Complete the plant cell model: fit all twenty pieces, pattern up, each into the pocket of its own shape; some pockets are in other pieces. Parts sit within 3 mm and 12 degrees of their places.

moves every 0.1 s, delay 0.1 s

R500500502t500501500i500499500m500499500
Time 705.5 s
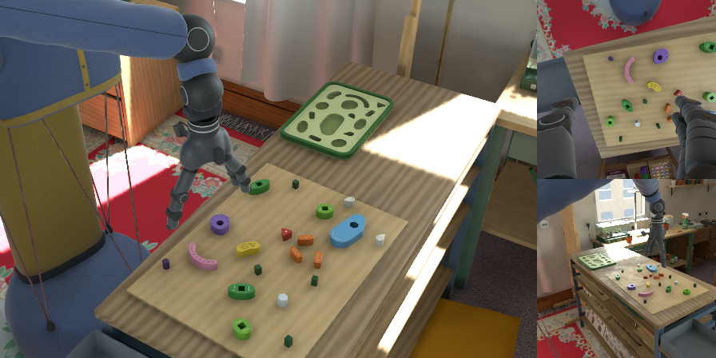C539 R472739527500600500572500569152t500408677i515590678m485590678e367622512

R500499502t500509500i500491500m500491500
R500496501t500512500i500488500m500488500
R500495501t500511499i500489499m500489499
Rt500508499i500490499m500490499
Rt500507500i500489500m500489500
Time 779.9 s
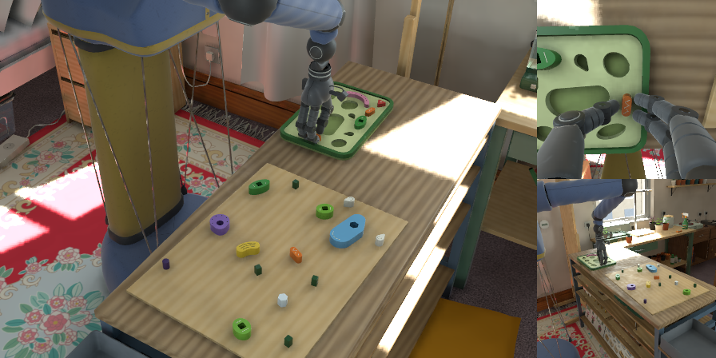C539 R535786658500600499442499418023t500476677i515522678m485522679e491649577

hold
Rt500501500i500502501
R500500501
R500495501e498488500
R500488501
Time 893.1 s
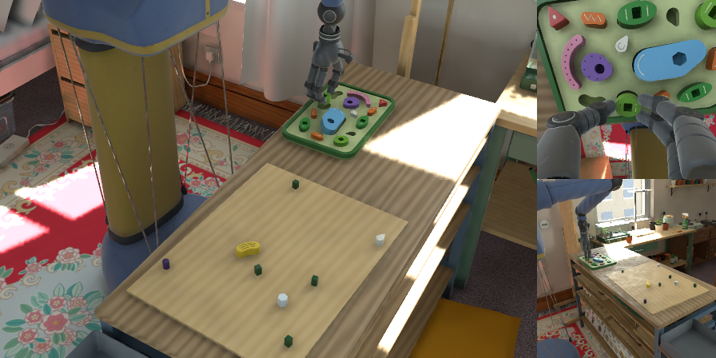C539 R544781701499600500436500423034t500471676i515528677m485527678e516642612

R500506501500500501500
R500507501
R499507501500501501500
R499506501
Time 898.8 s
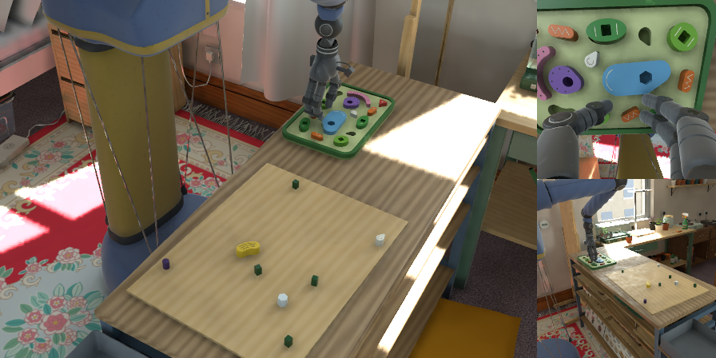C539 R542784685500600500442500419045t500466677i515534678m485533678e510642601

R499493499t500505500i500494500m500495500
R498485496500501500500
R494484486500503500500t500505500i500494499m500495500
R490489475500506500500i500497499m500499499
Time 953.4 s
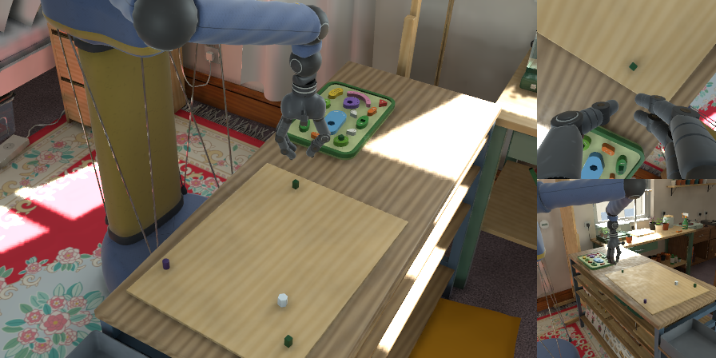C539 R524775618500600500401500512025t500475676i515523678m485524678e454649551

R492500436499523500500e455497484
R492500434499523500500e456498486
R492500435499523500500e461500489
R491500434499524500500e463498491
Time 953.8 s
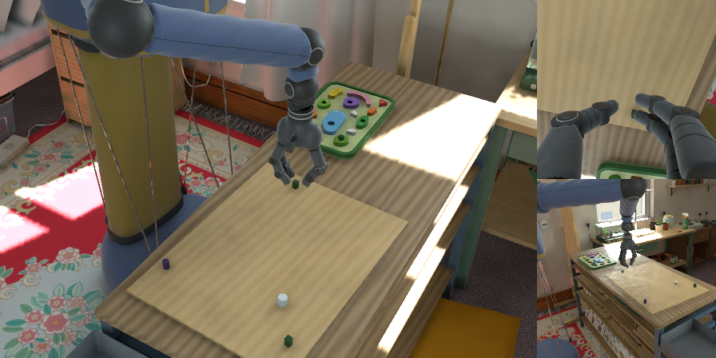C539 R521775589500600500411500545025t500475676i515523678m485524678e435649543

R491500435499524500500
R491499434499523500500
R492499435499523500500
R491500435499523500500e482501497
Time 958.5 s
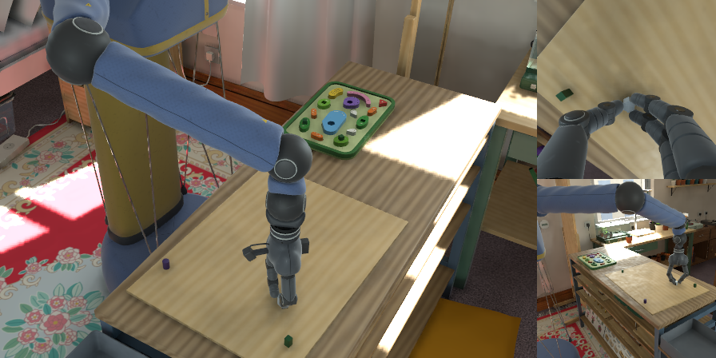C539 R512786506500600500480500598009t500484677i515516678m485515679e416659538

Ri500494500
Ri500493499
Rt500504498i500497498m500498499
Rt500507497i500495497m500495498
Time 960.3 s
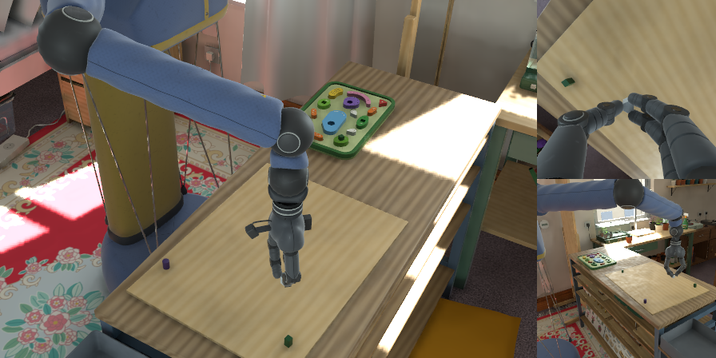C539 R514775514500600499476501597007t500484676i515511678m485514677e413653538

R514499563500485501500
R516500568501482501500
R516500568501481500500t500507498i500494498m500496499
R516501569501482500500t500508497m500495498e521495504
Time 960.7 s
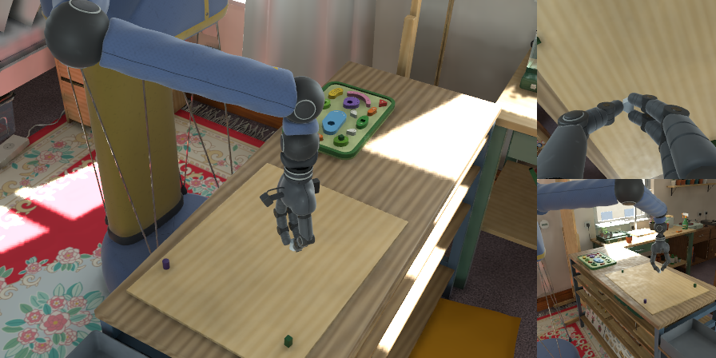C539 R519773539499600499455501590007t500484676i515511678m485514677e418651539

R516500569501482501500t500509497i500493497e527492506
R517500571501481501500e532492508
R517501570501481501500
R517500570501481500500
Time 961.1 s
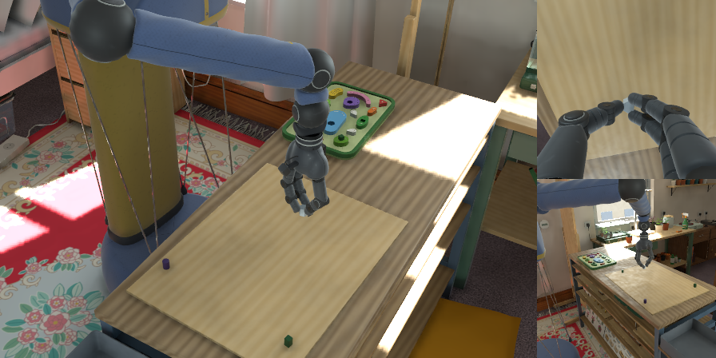C539 R525773568499600499433500574006t500484676i515512678m485514677e429649542

R516501569501482500500
R516501570501482500500t500507497i500494497e541496515
R516501569501482501500t500506498i500494498m500496499e544493518
R516500570501481501500i500495498m500497499e546494521
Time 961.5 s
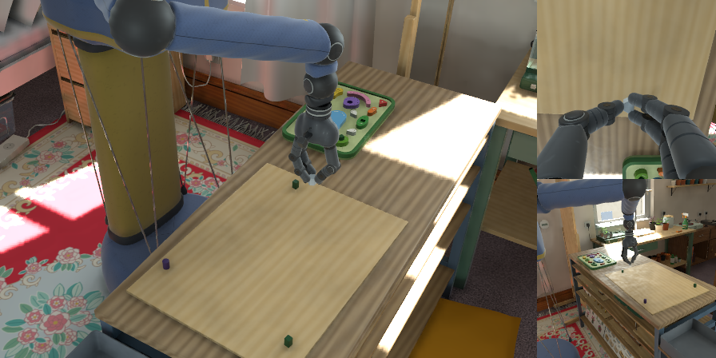C539 R532774598499600499415500553006t500484676i515512678m485514677e446649548

R516501570501481500500e545497523
R516500569501482500500m500496499e545498525
R515501568501482500500e546497529
R515501565501483500500
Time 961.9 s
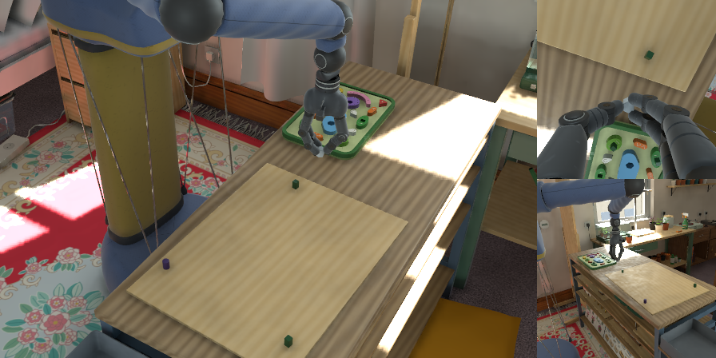C539 R538774627499600499404499528006t500484677i515512678m485514678e468649559

R514501562501484500500
R513500556500486500500e539491533
R512501551500488500500e538477537
R510501544501492500500e530479532
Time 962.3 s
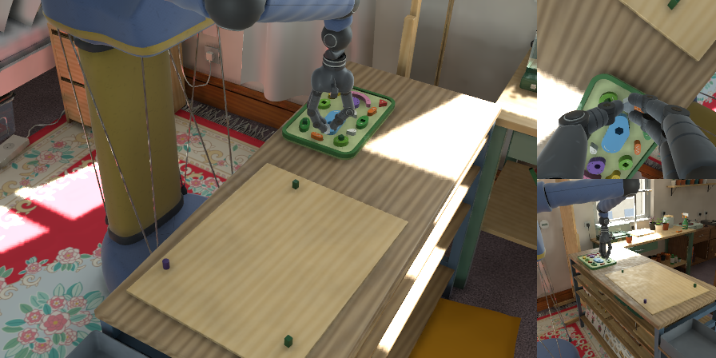C539 R544774653498600499400498504006t500484677i515512678m485514678e487648573

R508502537501495500500
R506505529501497500500i500494498
R505506523i500495498
R503508514500499500500
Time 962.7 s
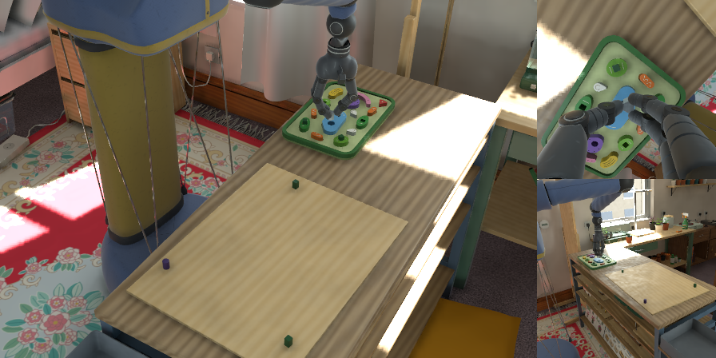C539 R547775669498600499400498495006t500484677i515512678m485514678e499645586

R501509506
R500506503
R500503502
hold
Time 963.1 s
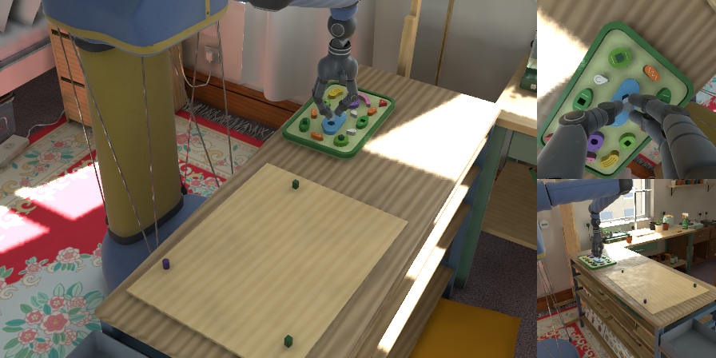C539 R548778673498600499400498494006t500484677i515512678m485514678e502647588

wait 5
R500501501
hold
hold
hold
R500503501
R500505501
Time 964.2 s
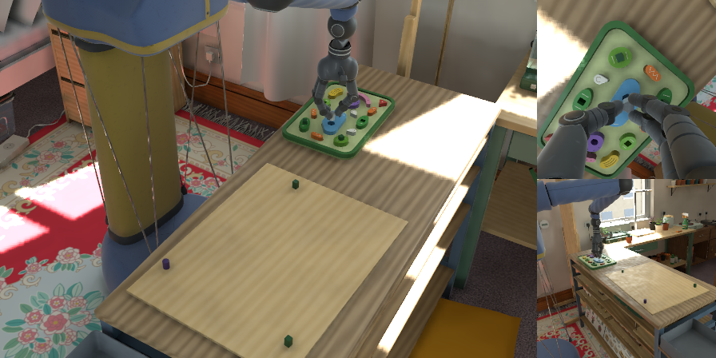C539 R548778673498600500400498494006t500484677i515512678m485514678e502648588

R500506501500499499500
R500506501
R500507501499499499500
R500507501
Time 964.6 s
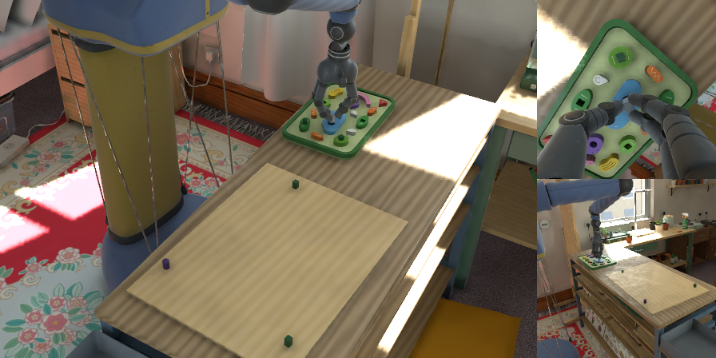C539 R548780672499600500400499493006t500484677i515512678m485514678e502649588

R500506502500499500500
R500506502
R500506501
R500506501
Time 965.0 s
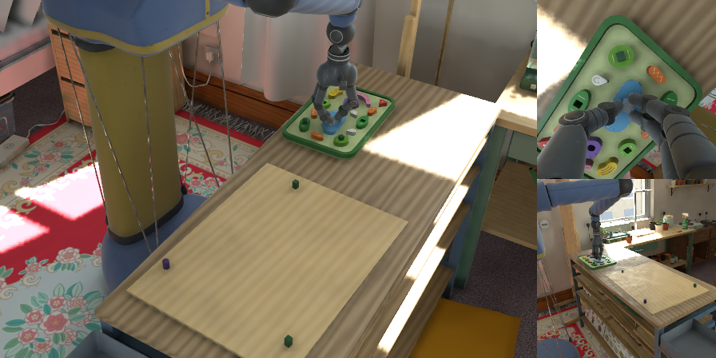C539 R548782673499600499400499492006t500484677i515512678m485514678e502651589

R500505501
hold
Ri500494497
Rt500507497i500493497m500495498
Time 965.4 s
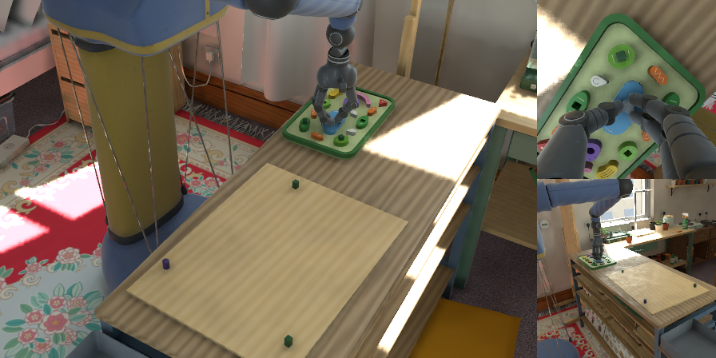C539 R548784673499600499400499492006t500484676i515512678m485514678e502652589

R500501501500500500500t500508497m500494498
hold
hold
hold
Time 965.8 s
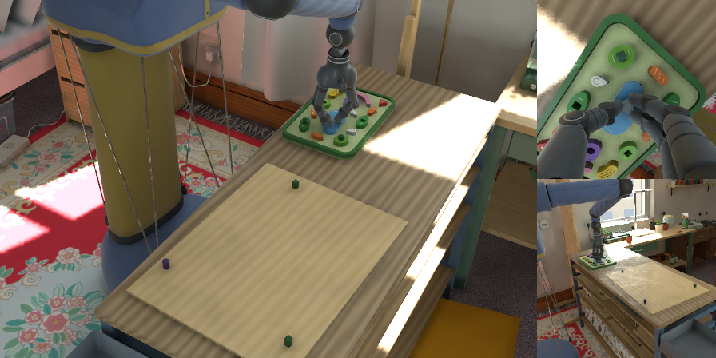C539 R549784672499600500400499492006t500485676i515512678m485514678e502652588

hold
Rt500504499i500496499m500497499
R499502502t500501500i500499500m500499500
Rt500499500i500501500m500501500
Rt500497500i500503500m500503500
R500503501t500496500i500504500m500504500
Rt500495500i500504500m500504500
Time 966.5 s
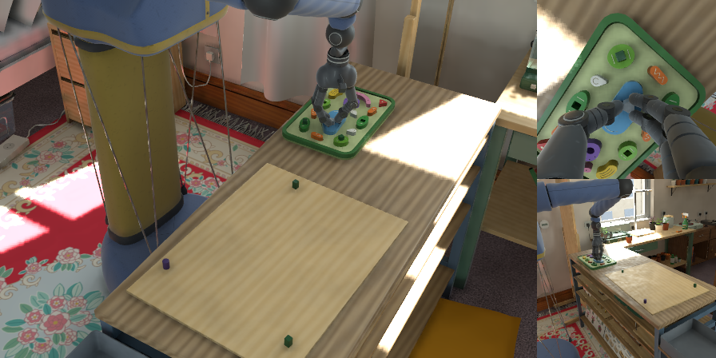C539 R548784673499600500400499492008t500484676i515513678m485515678e502652588

Rt500495500i500505500m500505500
Rt500495500
Ri500504500m500504500
Rt500497501
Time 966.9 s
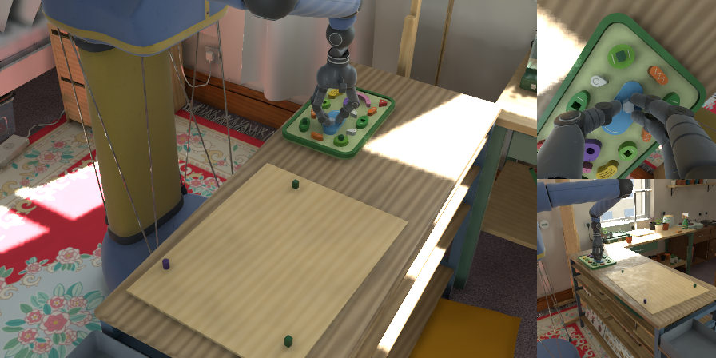C539 R548784673499600500400499492016t500480675i515517677m485519677e502652588

Ri500504501m500502501
R499501502t500499500i500501500m500499500
R499497501t500503499i500497499m500496499
R500489501t500507498i500494498m500494498
R499484495
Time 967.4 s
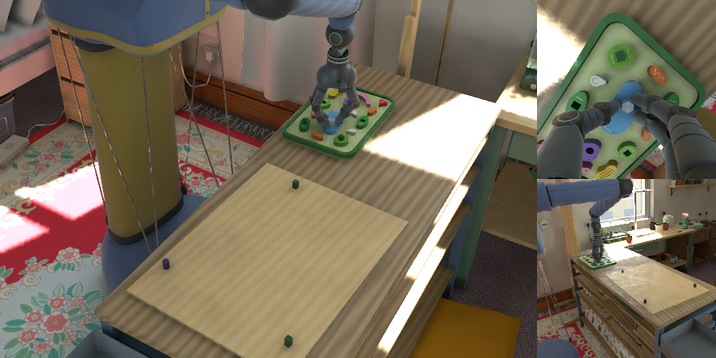C539 R548783672499600500400499492018t500479675i515519677m485520677e502652588

R496483485499501500500
R494486472500504500500t500495503i500505502m500504502
R492492461500506500500t500494503
R490497453500509501500e466490468
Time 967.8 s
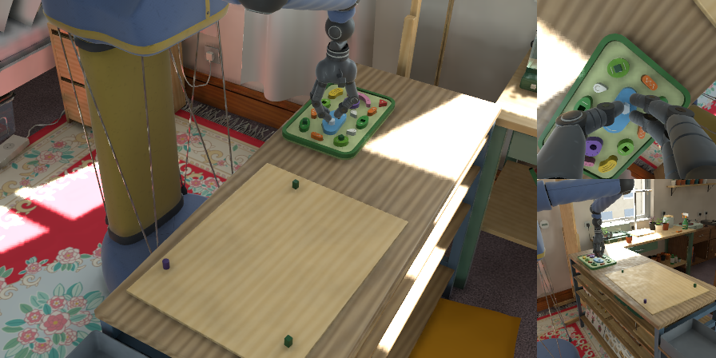C539 R547776666500600499400500495009t500484674i515515676m485516676e497647583

R489499446500513501500e462491467
R488500441499517500500e457493465
R487500438499519500500e454497465
R486500435500520500500e450495466
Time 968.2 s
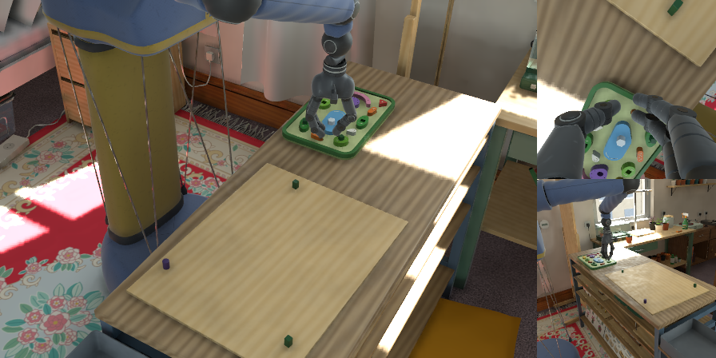C539 R543776643499600500401499513018t500479677i515519678m485520678e481645569

R486500434500520500500
R486501434499520500500
R486500435499520500500
R486500435499520500500e457498480
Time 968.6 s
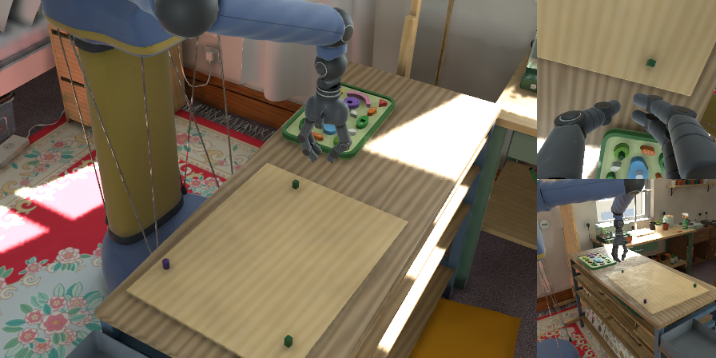C539 R538775614499600500409499541018t500479677i515519678m485520678e461645555

R486500436499520500500e459496483
R486500435499520500500e461499485
R486500435499520500500e463500487
R486499433499520500500e466501489
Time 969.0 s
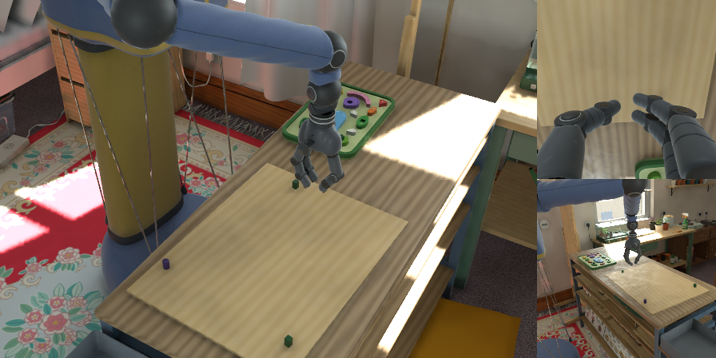C539 R532776586499600500425499566018t500479677i515519678m485520678e443646547

R486500434499520500500e469499491
R486500435499520500500
R486499435499520500500
R486499435499520500500
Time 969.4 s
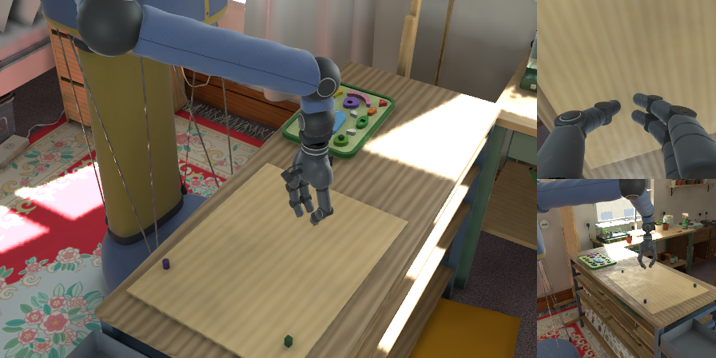C539 R527775557499600501448499586018t500479677i515519678m485520678e429647542

R487499434498520500500e483502496
R486500435498520500500e490500498
R486500435499520500500
R487500438499519499500
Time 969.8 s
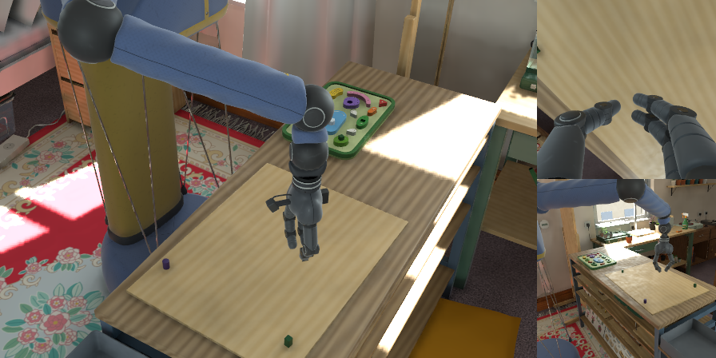C539 R521775528499600500476499597018t500479677i515520678m485520678e422649540

R487500440498519499500
R488500446498516500500
R489499451499513500500e512503502
R491499457499510500500
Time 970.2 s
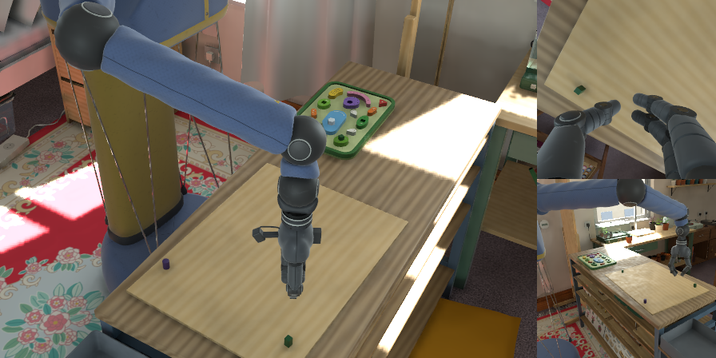C539 R516775502499600501503499600018t500479677i515520678m485520678e421653540

R493501463498507500500
R493504469498504500500
R495505476
R496507484499501500500
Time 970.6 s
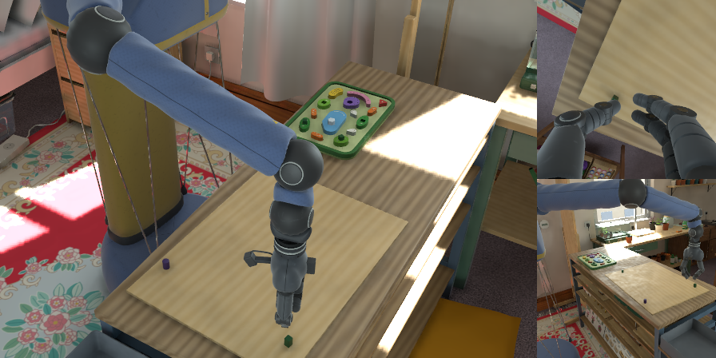C539 R513776484499600501515499599018t500479677i515520678m485520678e426655541

R498509493
R500509499
hold
R500501502
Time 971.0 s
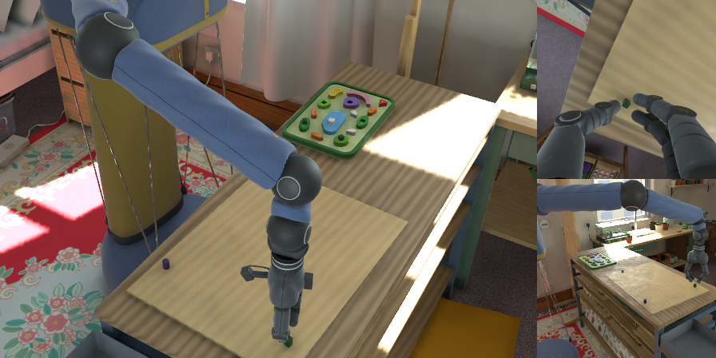C539 R512780479499600501516500599018t500479677i515520678m485520678e429658541

hold
hold
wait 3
R500499502
hold
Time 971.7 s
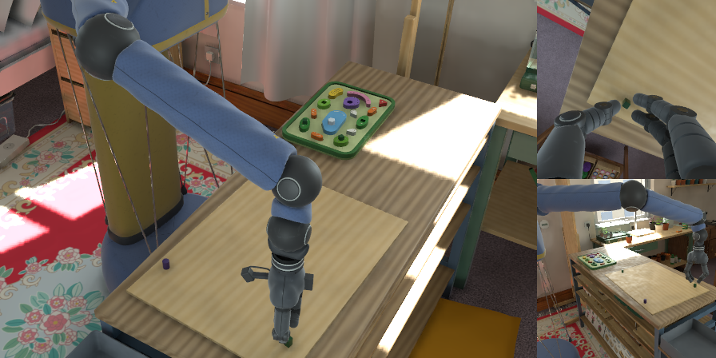C539 R513780480499600500515500599018t500479677i515520678m485520678e429658541

hold
R499499502
hold
R500500502
R500505502
R500510502
R499513501
